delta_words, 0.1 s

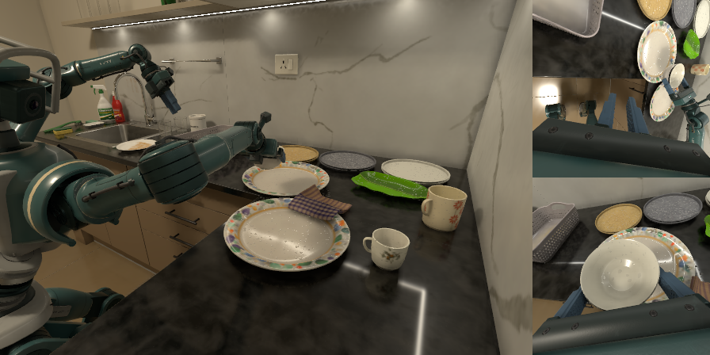R -6 294 840, 23 58 78, 96 1 -28, 105. L -332 160 1004, 49 86 -13, 68 -47 -57, 20. Camera 424, -1 40 92, 100 2 0

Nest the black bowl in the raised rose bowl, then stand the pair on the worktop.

R right 48 down 6 near 25 cw 7 close 4 L right 0 tipaway 0
